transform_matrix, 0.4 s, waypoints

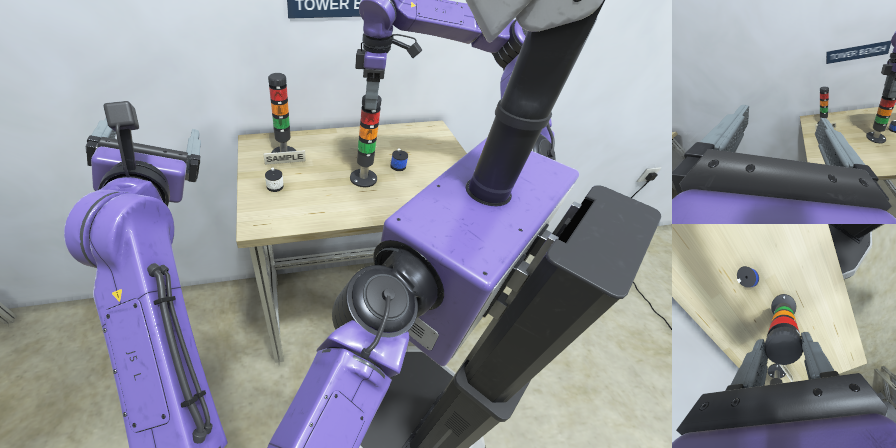R 458 -218 1109, 0 0 -100, -58 81 0, 48. L 424 329 1259, 83 -55 -7, -54 -77 -34, 94. Base. Camera -63 479 1541, 46 -52 -72, -72 -69 3
right matrix: -0.813 -0.583 -0.003 0.458 -0.583 0.813 0.000 -0.218 0.002 0.002 -1.000 1.109; gripper: 0.048
left matrix: -0.133 -0.543 0.829 0.424 -0.318 -0.769 -0.554 0.329 0.939 -0.338 -0.070 1.259; gripper: 0.094
base: 0.000 0.000 0.000

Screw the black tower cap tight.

right matrix: -0.935 -0.354 0.004 0.457 -0.354 0.935 -0.004 -0.220 -0.002 -0.005 -1.000 1.108; gripper: 0.034
left matrix: -0.134 -0.543 0.829 0.424 -0.319 -0.769 -0.555 0.329 0.938 -0.339 -0.070 1.259
